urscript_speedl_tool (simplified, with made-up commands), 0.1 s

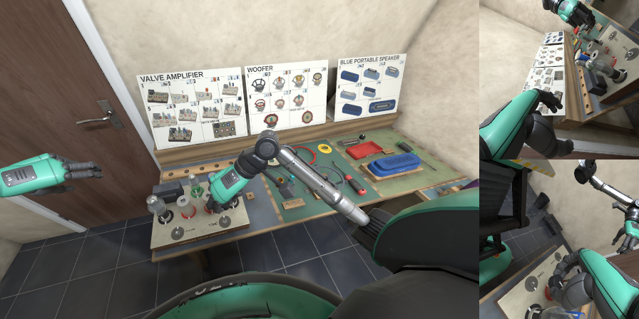R -37 425 219, -9 98 15, -84 0 -54, 19, tips 15 32 123, 23 65 125, 7 67 125, -10 43 56, -22 42 50. L -422 360 251, -6 85 53, -84 24 -48, 60, tips 15 -9 125, 23 -84 125, 7 -84 125, -10 -40 66, -21 -38 59. Base. Head -14 46. Camera 602, 0 74 68, 100 -1 0

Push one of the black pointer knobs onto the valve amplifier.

right: speedl(in_tool([0.000, 0.000, 0.000, 0.00, 0.00, 0.00]), a=5)
right: rq_move(244)
right: set_thumb([0.000, 0.000, 0.000])
right: set_index([0.000, 0.000, 0.000])
right: set_middle([0.000, 0.000, 0.000])
right: set_ring([0.000, 0.000, 0.000])
right: set_little([0.000, 0.000, 0.000])
left: speedl(in_tool([0.000, 0.000, 0.000, 0.00, 0.00, 0.00]), a=5)
left: rq_move(96)
left: set_thumb([0.000, 0.000, 0.000])
left: set_index([0.000, 0.000, 0.000])
left: set_middle([0.000, 0.000, 0.000])
left: set_ring([0.000, 0.000, 0.000])
left: set_little([0.000, 0.000, 0.000])
set_base([0.000, 0.000, 0.00])
set_head([0.00, 0.00])
